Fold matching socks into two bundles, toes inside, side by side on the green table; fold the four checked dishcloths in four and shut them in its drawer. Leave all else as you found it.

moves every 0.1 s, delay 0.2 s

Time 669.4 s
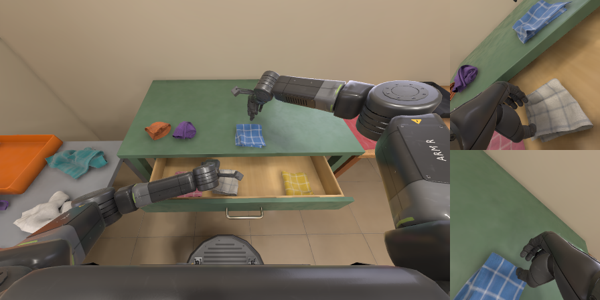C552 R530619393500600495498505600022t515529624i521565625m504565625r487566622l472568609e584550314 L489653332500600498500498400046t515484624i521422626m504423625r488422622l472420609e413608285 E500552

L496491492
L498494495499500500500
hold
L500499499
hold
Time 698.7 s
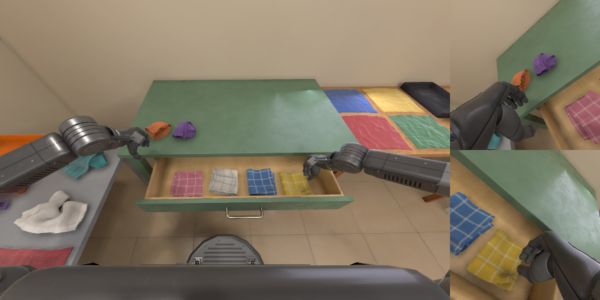C552 R589649331501597476496524597010t515535625i521559625m504559625r487560622l472562609e633557266 L425613338500600500500500400046t515484624i521422626m504423625r488422622l472420609e367568259 E500552

R501505500497500499500
R502505500498501500500
R502506500498501500500
R501506500498501500500
R501506500
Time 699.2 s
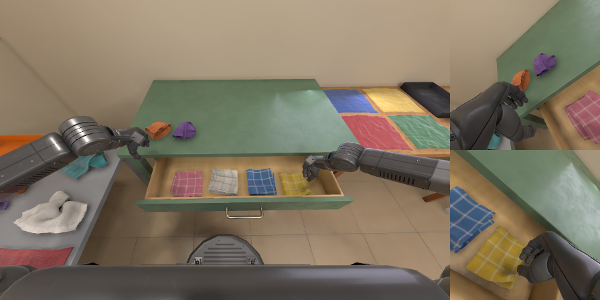C552 R590652331501596471497529596010t515535625i521559625m504559625r487560622l472562609e632558268 L425614338500600500500500400046t515484624i521422626m504423625r488422622l472420609e367568259 E500552

R501505500499500500500
R500505500499500500500
R500505500499500500500
R501506500499501500500
R501505500499501500500
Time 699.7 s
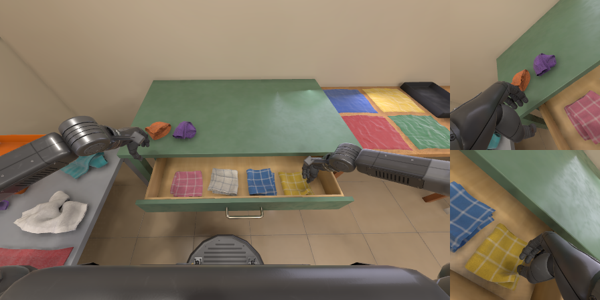C552 R590655331501595469497531595010t515535625i521559625m504559625r487560622l472562609e631559270 L425614338500600500500500400046t515484624i521422626m504423625r488422622l472420609e367568259 E500552

R500505499
R500505499499500500500
R500506499
R501505500
R501505500499501500500
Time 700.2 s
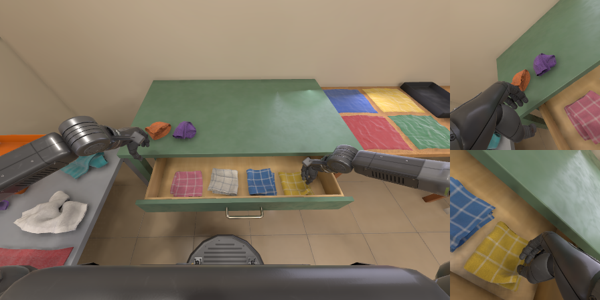C552 R591658331501594467498533594010t515535625i521559625m504559625r487560622l472562609e630560271 L425614338500600500500500400046t515484624i521422626m504423625r488422622l472420609e367568259 E500552

R501505500
R500506499
R500505498
R500504497
R501503495
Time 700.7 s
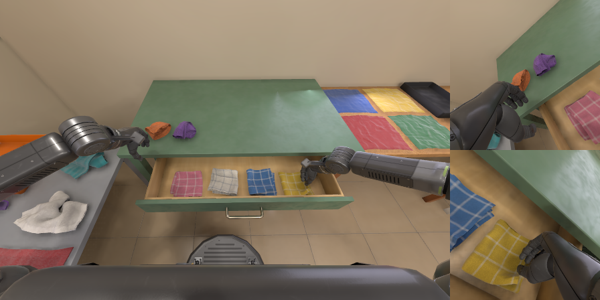C552 R591661331500594466499534594010t515535625i521559625m504559625r487560622l472562609e629561272 L425614338500600500500500400046t515484624i521422626m504423625r488422622l472420609e367569259 E500552

R501501494
R500500494
R500500494
R500500493
R500499493
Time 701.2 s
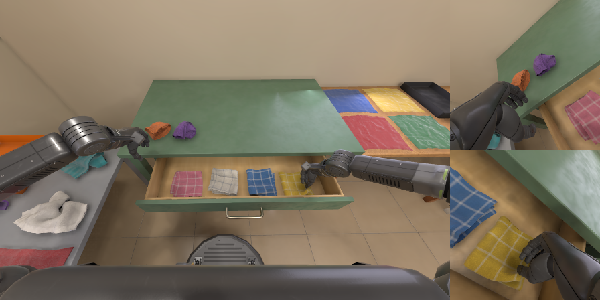C552 R591662328500594466499534594010t515535625i521559625m504559625r487560622l472562609e630562271 L425614338500600500500500400046t515484624i521422626m504423625r488422622l472420609e367568259 E500552

R499499494
R499499494
R500499494
R500499494
R500499494
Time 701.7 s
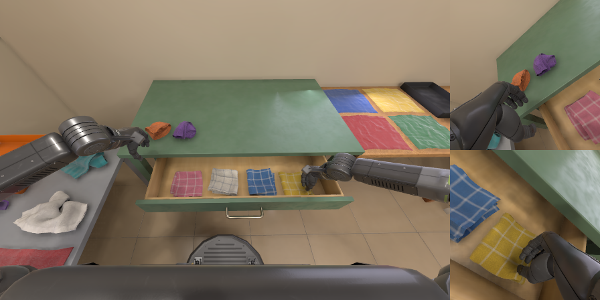C552 R591662325500594466499534594010t515535625i521559625m504559625r487560622l472562609e631561269 L425614338500600500500500400046t515484624i521422626m504423625r488422622l472420609e367568259 E500552

R500499494
R500499494
R500499494
R500499493
R500498493
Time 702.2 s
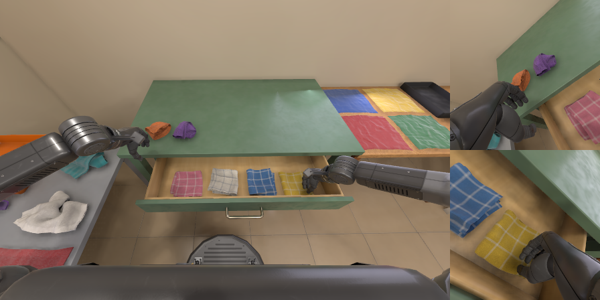C552 R591662322500594466499534594010t515535625i521559625m504559625r487560622l472562609e632561267 L425613338500600500500500400046t515484624i521422626m504423625r488422622l472420609e367568259 E500552

R500498494
R499498494
R500498494
R500497495
hold
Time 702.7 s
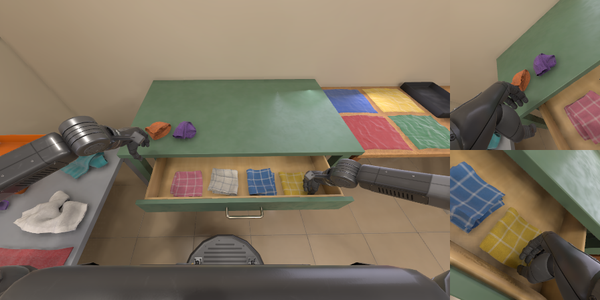C552 R591662319500594466499534594010t515535625i521559625m504559625r487560622l472562609e633560264 L425613338500600500500500400046t515484624i521422626m504423625r488422622l472420609e367568259 E500552

hold
hold
hold
R500493502
R499486504
R498480505
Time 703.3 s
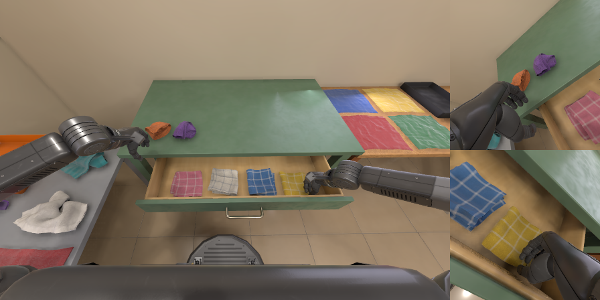C552 R591660318500594466499534594010t515535625i521559625m504559625r487560622l472562609e633560263 L425613338500600500500500400046t515484624i521422626m504423625r488422622l472420609e367569259 E500552

R497478506501500500500e501491499
R497477507503500499500
R495476508505500499500
R493476508507500500500
R491476508508499500500
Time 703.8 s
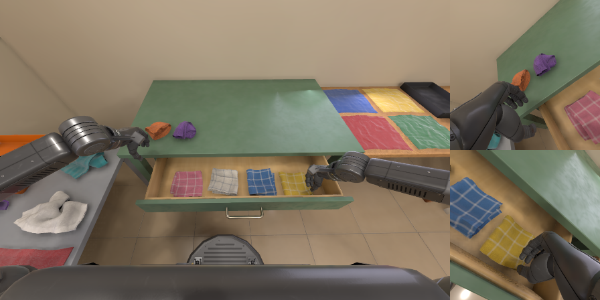C552 R590650322501595470499530595010t515535625i521559625m504559625r487560622l472562609e634556261 L425614339500600500500500400046t515484624i521422626m504423625r488422622l472420609e367569259 E500552

R490477507510500500500
R489479507511500501500
R489482507511500501500
R490485506510500500500
R493491504506500500500
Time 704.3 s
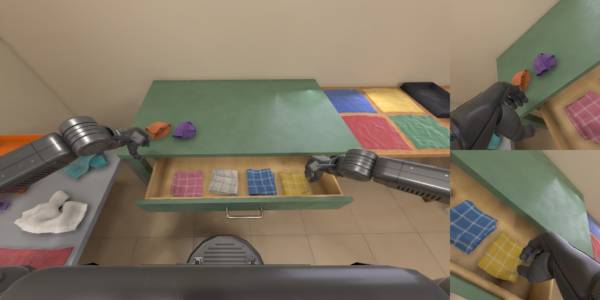C552 R585639326500599487499513599010t515535625i521559625m504559625r487560622l472562609e635555257 L425614339500600500500500400046t515484624i521422626m504423625r488422622l472420609e367569259 E500552

hold
hold
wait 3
R501500500
hold
hold
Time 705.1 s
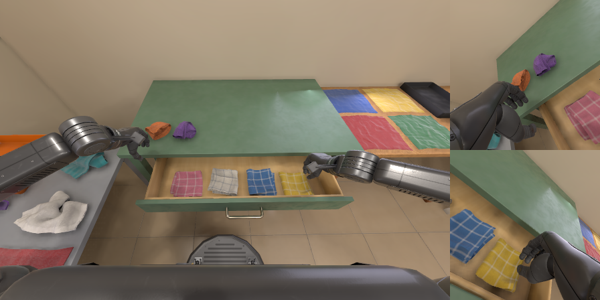C552 R583637327500600492499508600010t515535625i521559625m504559625r487560622l472562609e635555256 L425614339500600500500500400046t515484624i521422626m504423625r488422622l472420609e367569259 E500552

hold
R494498494503500503500t500495500i500505500m500505500r500505500l500505500
R488496489506500506500t500494500i500506500m500506500r500506500l500506500
R484495486508500507500
R482495485508500508500
R480496483508500509500
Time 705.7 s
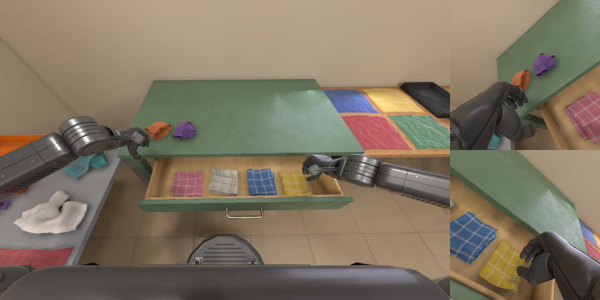C552 R580636325495600497498502600019t515530625i521564625m504564625r487565622l473567609e636555252 L425614338500600500500500400046t515484624i521422626m504423625r488422622l472420609e367569259 E500552

R479497482508499510500
R478497480508499510500
R478498479507499511500
R478500478507499512500
R478501477507498512500
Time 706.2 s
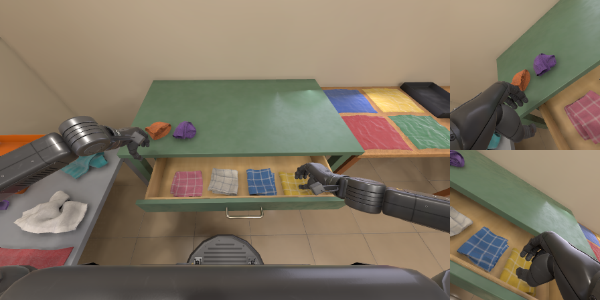C552 R569635316479597512499488599021t515529625i521565625m504565625r487566622l472568609e637555246 L425614339500600500500500400046t515484624i521422626m504423625r488422622l472420609e367569259 E500552

R477501476507498513500
R477502476507497513500
R476503475506497512500
R475503476506497511500
R474503479506497510500
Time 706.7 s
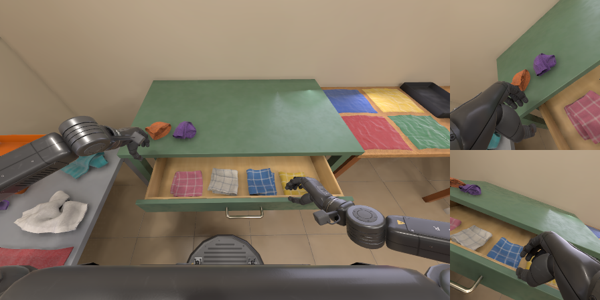C552 R557635304458588522499476597021t515529625i521565625m504565625r487566622l472568609e637557245 L425614339500600500500500400046t515484624i521422626m504423625r488422622l472420609e367569259 E500552

R473504481505497508500e494520520
R472507482505498506500e492526524
R472510485505498504500e490531523
R473514489503499502500e487536518
R475514495503500500500
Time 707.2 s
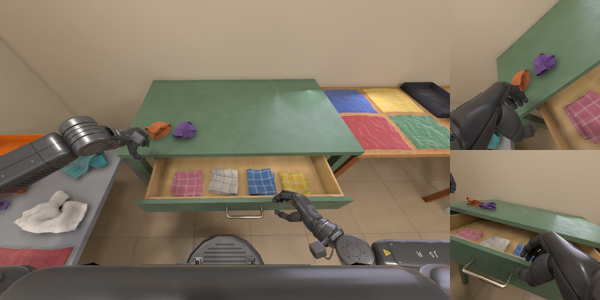C552 R543637294446579528499466594021t515529625i521565625m504565625r487566622l472568609e634568254 L425613339500600500500500400046t515484624i521422626m504423625r488422622l472420609e367569259 E500552

R476517498502501497500
R477518500501502495500
R480518501501502495500
R482517500502502495500
R484517500502502495500
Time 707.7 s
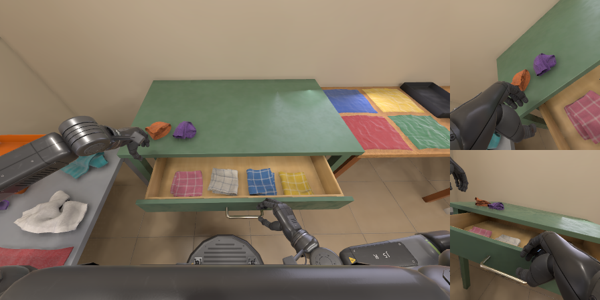C552 R529647292449580532499462593021t515529625i521565625m504565625r487566622l472568609e625586263 L425613339500600500500500400046t515484624i521422626m504423625r488422622l472420609e367569259 E500552

R487515500502502496500
R493509500
hold
hold
R501500500
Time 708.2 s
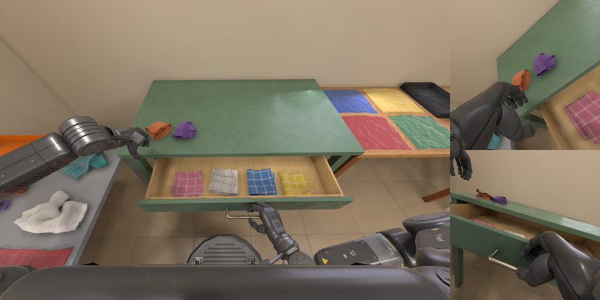C552 R524653292454582535499460592021t515529625i521565625m504565625r487566622l472568609e618595265 L425614339500600500500500400046t515484624i521422626m504423625r488422622l472420609e368569259 E500552

hold
R499501500
R498502501500500499500
R497504501
R496504501500500499500e494505506
R496504501500501499500
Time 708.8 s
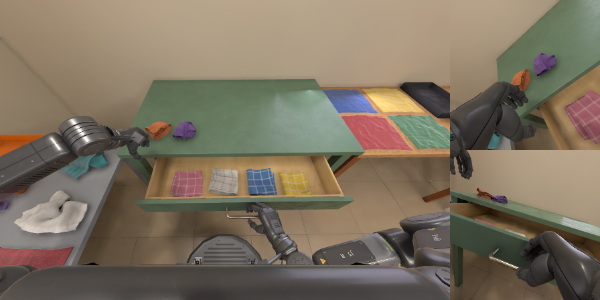C552 R523654292455582535499460592021t515529625i521565625m504565625r487566622l472568609e617596266 L425614339500600500500500400046t515484624i521422626m504423625r488422622l472420609e368569259 E500552

R497504502500501498500
R497505501
R497505501500500498500
R497505502500500498500m500501500
R497505502500501498500
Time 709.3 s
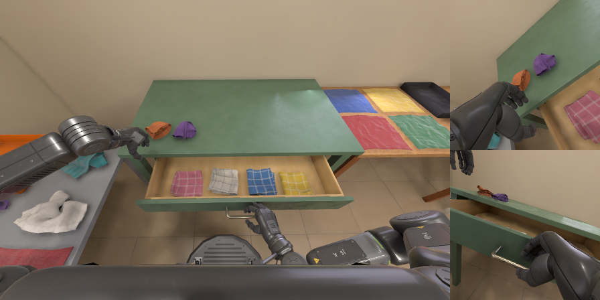C552 R522656292457583536499460591021t515529625i521565625m504565625r487566622l472568609e614599267 L425613339500600500500500400046t515484624i521422626m504423625r488422622l472420609e368568259 E500552

R497505502500501498500
R497505502500501498500
R497505502500501498500m500502500
R497505502499501497500
R497505502499501497500
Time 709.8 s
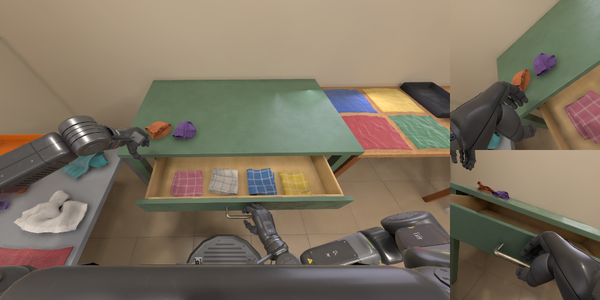C552 R520659292461584538499459591021t515529625i521565625m504565625r487566622l472568609e611602268 L425613339500600500500500400046t515484624i521422626m504423625r488422622l472420609e368568259 E500552

R497505503499501497500
R496505504500501497500
R496504504500501496500m500502501
R496504505499501496500
R496502506499501497500m500503501
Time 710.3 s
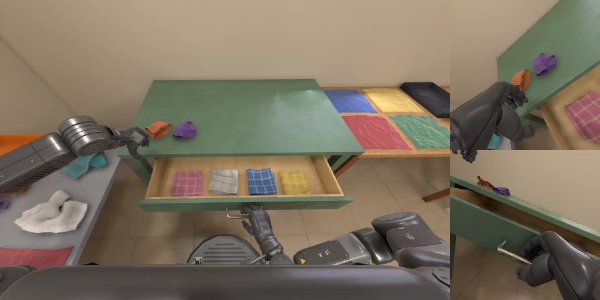C552 R518661293467586539499458591021t515529625i521565625m504565625r487566622l472568609e608606268 L425613339500600501500501400046t515484624i521422626m504423625r488422622l472420609e367568259 E500552

R501500501500500500500
R502499502
R502499502499499501500m500504500
hold
R501499502
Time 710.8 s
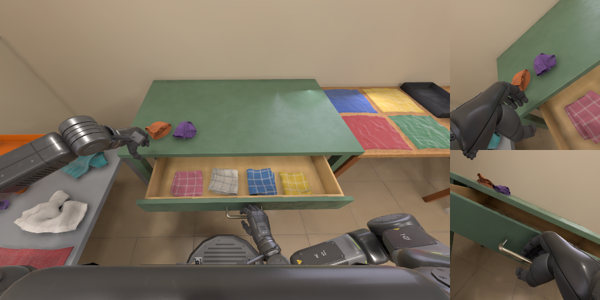C552 R518662292468586539499458591022t515529625i521565625m504565625r487566622l472568609e607607268 L425613339500600500500500400046t515484624i521422626m504423625r488422622l472420609e368568259 E500552

hold
R501499503t500503499i500499500m500502500r500499500l500499500
R501499504499499500500t500507499i500495500m500496500r500495500l500495500
Rt500506500r500495500
R501500504499500500500i500495500m500496500r500495500l500495500
R500500504t500503500i500495500m500496500r500495500l500495500
R500500504499500499500t500504500i500495500m500496501r500495500l500495500
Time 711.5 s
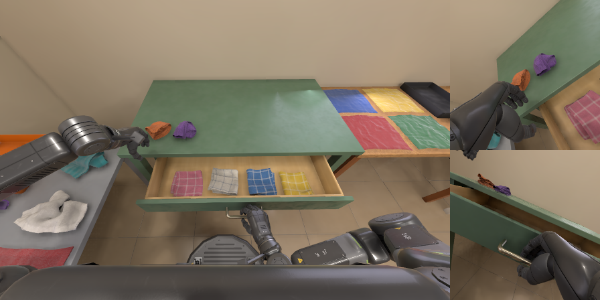C552 R518662293468587539498459591011t515535624i521560625m504560625r487561622l473563609e607606268 L425613339500600500500500400046t515484624i521422626m504423625r488422622l472420609e368568259 E500552

Rt500505500i500495500m500496501r500494500l500495500
R500500503499500499500t500504500i500495500m500496500r500494500l500495500
Rt500500499i500495500m500495500r500495500l500495500
Rt501509497i500497498m500499499r500496500l500495500
Rt502520492i499492496m500497498
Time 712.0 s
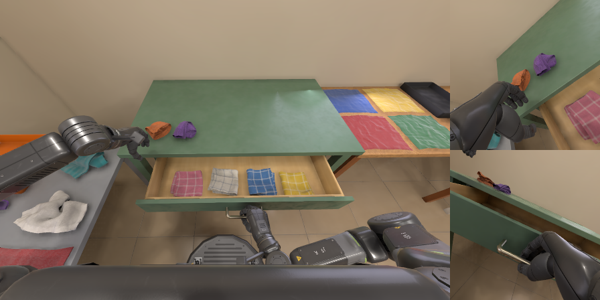C552 R518662294470587538498459591000t515537625i521553626m504552625r487552622l472554609e607606268 L425613338500600500500500400046t515484624i521422626m504423625r488422622l472420609e368568259 E500552

Rt504530486i499488493m500495496
Ri499488494l501498499
Rt504526488
R500497502
hold
R500497503t504526488
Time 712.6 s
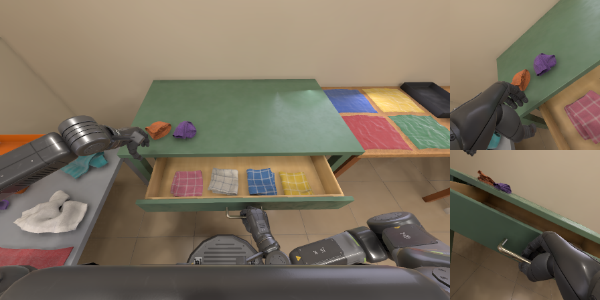C552 R518663294470588538498460592000t515542623i520552624m504549622r487550622l472552609e607606268 L425613339500600500500500400046t515484624i521422626m504423625r488422622l472420609e368568259 E500552

R500497507501501500500
R500497511
R500496515r500499500
R500496518502501500500t504526487
R501496520
R500496520
R500496521501501499500
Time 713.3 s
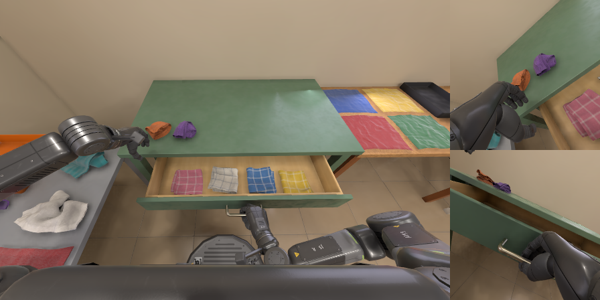C552 R518663297470587539498459591000t514542623i520551624m504549622r487549622l473551609e606606270 L425613339500600500500500400046t515484624i521422626m504423625r488422622l472420609e368569260 E500552

R500496521502501499500
R500496522
R500496522502501500500
R500495523
R501495523502501500500
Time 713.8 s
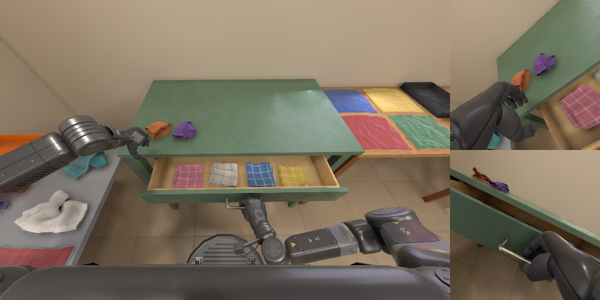C552 R518663305472587540498458591000t514542623i520551624m504549622r487549622l473551609e606605272 L425613339500600501500501400046t515484624i521422626m504423625r488422622l472420609e368568259 E500552

R501495524502501499500
R500496524
R500495524502501499500
R500495524
R500495524
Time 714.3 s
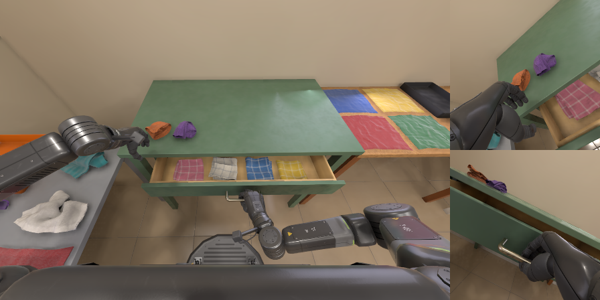C552 R518663313473587542498456590000t514542623i520550624m504549622r487549622l473551609e605604275 L425613339500600500500500400046t515484624i521422626m504423625r488422622l472420609e368568259 E500552

R500495525502501500500
R500495525
R500495524502501499500
R500495523
R500495523
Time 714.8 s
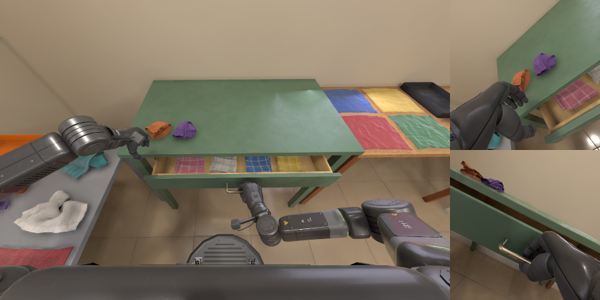C552 R518663322474586543498455589000t514542623i520550623m504549622r487549622l473551609e604603278 L425613339500600500500500400046t515484624i521422626m504423625r488422622l472420609e368568259 E500552

R501495523502501500500
R501495523
R500495522
R500495522501501499500
R500495521
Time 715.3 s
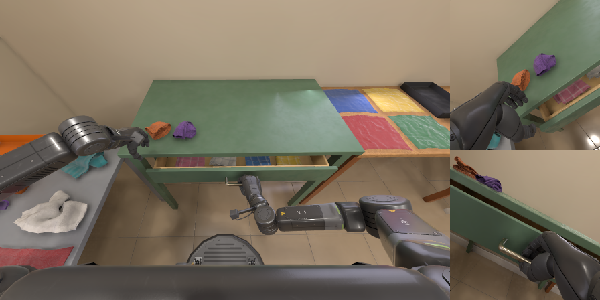C552 R517663330475586545498453588000t514542623i520550623m504549622r487549622l473551609e602603280 L425613339500600500500500400046t515484624i521422626m504423625r488422622l472420609e368568259 E500552

R501495520502501500500
R501494519502501500500
R501494518
R501494518
R501494516
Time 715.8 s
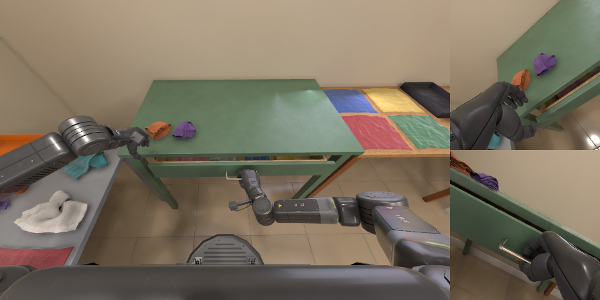C552 R517663337476585546499452588000t514542623i520550623m504549622r487549622l473551609e601603282 L425613339500600500500500400046t515484624i521422626m504423625r488422622l472420609e368568259 E500552

hold
R501495508
hold
hold
hold
